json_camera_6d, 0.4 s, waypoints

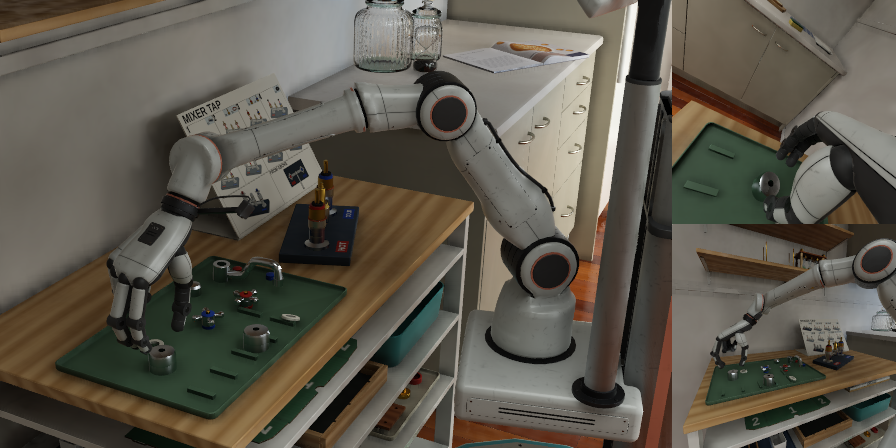R -292 176 1544, -1 92 40, -62 31 -72, 59, tips 21 26 176, 34 106 178, 9 107 178, -14 57 94, -30 56 85. Base. Camera 857, 1 -92 -40
{"arm": {"position": [-0.292, 0.176, 1.544], "rotation": [0.784, 0.254, -0.567, -0.621, 0.306, -0.722], "gripper": 0.059, "thumb": [0.021, 0.026, 0.176], "index": [0.034, 0.106, 0.178], "middle": [0.009, 0.107, 0.178], "ring": [-0.014, 0.057, 0.094], "little": [-0.030, 0.056, 0.085]}, "base": [0.000, 0.000, 0.000]}

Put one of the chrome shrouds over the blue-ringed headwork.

{"arm": {"position": [-0.293, 0.210, 1.561], "rotation": [0.784, 0.254, -0.567, -0.621, 0.306, -0.722], "gripper": 0.059, "thumb": [0.022, 0.026, 0.177], "index": [0.034, 0.107, 0.179], "middle": [0.009, 0.107, 0.178], "ring": [-0.014, 0.057, 0.094], "little": [-0.030, 0.056, 0.085]}, "base": [0.000, 0.000, 0.000]}
